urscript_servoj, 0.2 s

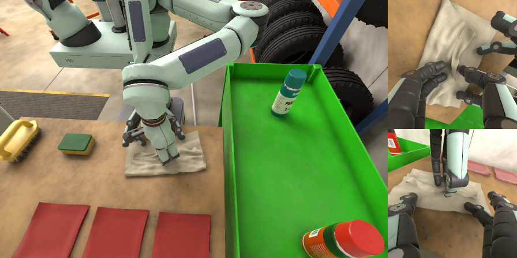R joints -85 83 -31 109 66 -43 101, 530 262 825, 87 22 -43, 29 -95 10, 134, tips 0 -92 176, 15 91 178, -15 39 178. L joints 54 73 79 101 131 -111 -61, 576 298 827, -7 -5 -100, -78 -61 8, 26, tips 0 25 176, 15 -23 178, -15 -24 178. Torso joints 491. Camera 872 433 1345, -60 -6 -80, -8 100 -2
servoj([-1.4843, 1.4471, -0.5327, 1.8944, 1.1545, -0.7551, 1.7608]) # right
rq_move(31) # right
set_thumb([0.000, -0.092, 0.176]) # right
set_index([0.015, 0.091, 0.178]) # right
set_middle([-0.015, 0.039, 0.178]) # right
servoj([0.9439, 1.2757, 1.3763, 1.7620, 2.2921, -1.9349, -1.0610]) # left
rq_move(211) # left
set_thumb([0.000, 0.025, 0.176]) # left
set_index([0.015, -0.023, 0.178]) # left
set_middle([-0.015, -0.024, 0.178]) # left
set_torso([0.491])

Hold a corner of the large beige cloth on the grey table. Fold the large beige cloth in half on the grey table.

servoj([-1.4859, 1.4551, -0.5346, 1.8889, 1.1621, -0.7431, 1.7410]) # right
rq_move(30) # right
set_index([0.015, 0.090, 0.178]) # right
set_middle([-0.015, 0.038, 0.179]) # right
servoj([0.9451, 1.2765, 1.3755, 1.7646, 2.2908, -1.9335, -1.0603]) # left
rq_move(225) # left
set_thumb([0.000, 0.022, 0.176]) # left
set_index([0.015, -0.019, 0.178]) # left
set_middle([-0.015, -0.019, 0.178]) # left
